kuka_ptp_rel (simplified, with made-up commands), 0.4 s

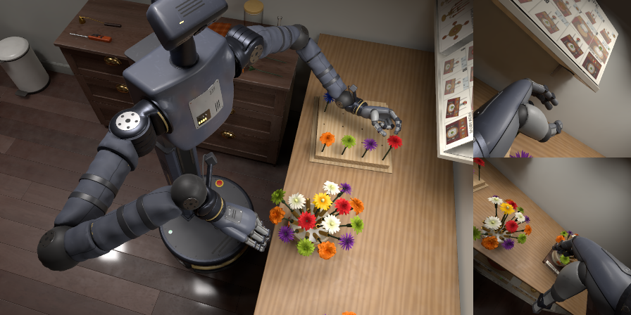R joints 91 70 -66 128 -93 77 -150, 442 -220 1240, 0 -1 -100, 87 49 0, 96, tips 15 -12 123, 21 106 124, 4 106 125, -13 107 122, -28 104 102. L joints -2 66 -29 80 67 37 79, 554 484 1026, 78 -63 -6, -63 -75 -21, 28, tips 15 -25 124, 24 -68 125, 7 -68 125, -10 -41 66, -21 -40 59. Torso joints 819. Base. Camera 650 -461 2076, -36 40 -84, 75 66 -1

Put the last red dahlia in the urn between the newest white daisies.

L: PTP_REL {A1 12.01, A2 0.27, A3 -13.64, A4 -18.26, A5 -18.94, A6 4.83, A7 27.59}
L: GRIP(27.9)
